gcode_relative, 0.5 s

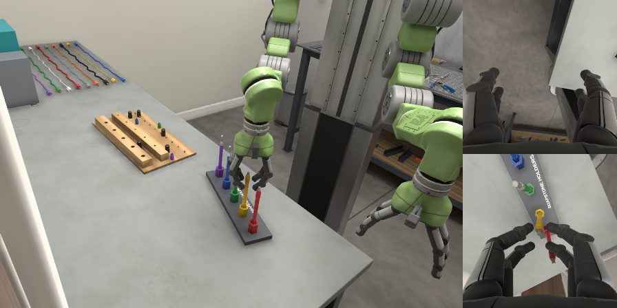R 478 12 150, 0 -1 -100, -66 75 0, 19, tips 18 -17 147, 18 18 146, -18 17 146, -18 -17 146. L 452 377 178, 0 0 -100, 0 -100 0, 126, tips 18 74 147, 18 -74 147, -18 -74 147, -18 74 147. Base. Camera 1054 394 670, -67 -51 -54, -65 76 8

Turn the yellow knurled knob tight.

T1 G91 G1 X-18.9 Y3.9 Z-0.2 A0.3 B0.1 C63.7 S19.5
